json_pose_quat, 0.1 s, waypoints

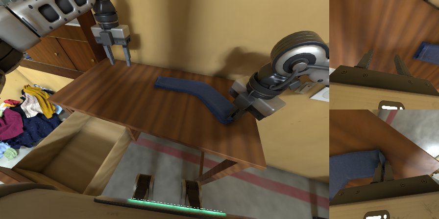R 355 -195 795, 6 4 -100, -85 -52 -7, 6. L 530 236 870, 0 0 -100, -7 -100 0, 60. Base. Camera 115 9 1093, 63 7 -77, 11 -99 0
{"right": {"position": [0.355, -0.195, 0.795], "rotation": [0.031, -0.871, 0.489, -0.018], "gripper": 0.006}, "left": {"position": [0.530, 0.236, 0.870], "rotation": [0.000, -0.999, 0.034, 0.002], "gripper": 0.060}, "base": [0.000, 0.000, 0.000]}

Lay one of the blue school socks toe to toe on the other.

{"right": {"position": [0.359, -0.192, 0.788], "rotation": [0.023, -0.872, 0.488, -0.009]}, "left": {"position": [0.531, 0.236, 0.869], "rotation": [0.002, -0.999, 0.033, 0.001]}}
